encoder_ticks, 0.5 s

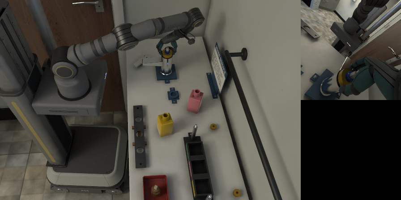R joints -8 64 38 41 -14 114 -145, 469 190 141, 0 0 -100, -100 1 0, 44, tips 13 10 105, 18 67 105, 4 67 105. Torso joints 487. Base. Camera 428 -743 1007, -2 60 -80, 100 4 0
1962,2772,2485,2514,1893,3344,403,44,13,10,105,18,67,105,4,67,105,487,0,0,2048

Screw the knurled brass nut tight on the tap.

1973,2765,2486,2531,1908,3327,431,27,14,33,101,17,52,103,4,59,103,487,0,0,2048
